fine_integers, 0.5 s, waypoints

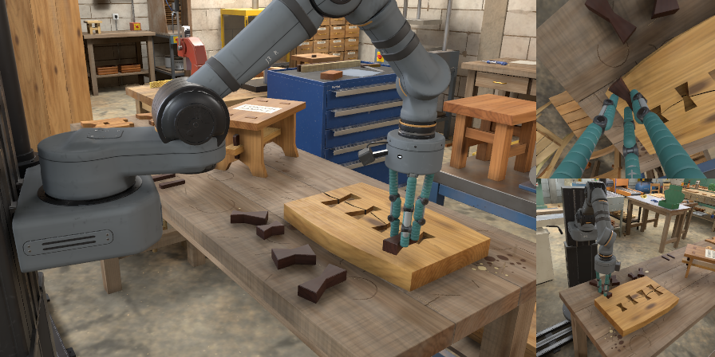R 613 -50 96, -1 0 -100, -43 90 0, 28. Base. Camera 72 -774 534, 32 88 -35, 94 -34 0
61329,-4993,9608,6862,-30541,-15,2847,0,0,0

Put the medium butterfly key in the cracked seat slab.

67573,6359,9208,4179,-31133,20,1858,-23,87,6
